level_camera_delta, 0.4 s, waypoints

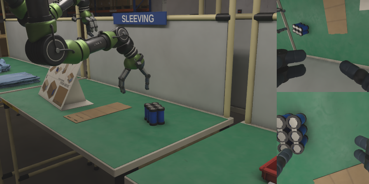R -23 313 1241, 0 100 0, -93 0 -36, 95, tips 0 -56 146, 12 56 147, -12 56 147. L -247 102 1628, 37 82 -44, -30 56 78, 45, tips 0 32 130, 12 -30 131, -12 -30 131. Base. Camera 485, -1 26 97, 100 3 0

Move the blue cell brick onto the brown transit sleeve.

R500500500500500500499t500499500i500500500m500500500 L500500500500500500501t500500500i500500500m500500500 B573491462
